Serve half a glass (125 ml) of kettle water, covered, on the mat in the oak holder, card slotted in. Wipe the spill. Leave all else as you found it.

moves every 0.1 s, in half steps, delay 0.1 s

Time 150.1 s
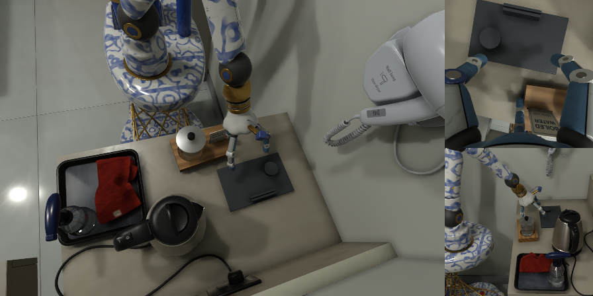C567 R537657310525587457403525495117t500434647i557533647m443537647e486544381

R514422514m500498500
R511404533m500496500
R507404550m499496500
R504406558
R500412559
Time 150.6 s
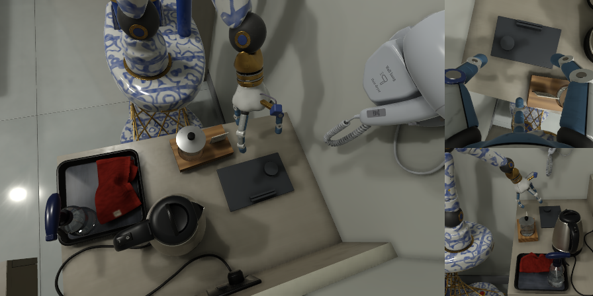C567 R540636317525587457403525493116t500434647i557533647m443534647e471540387

R500432546m500499500
R502456530
R502478516
hold
hold
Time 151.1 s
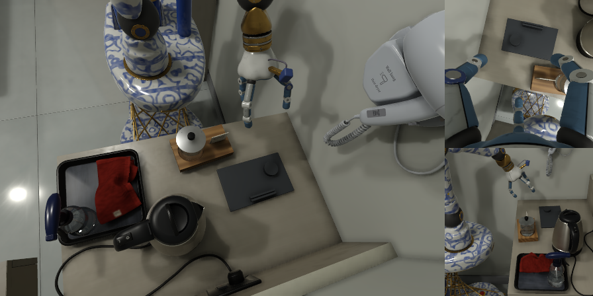C567 R540623326525587457403525494116t500434647i557533647m443533647e456540385

hold
hold
hold
hold
hold
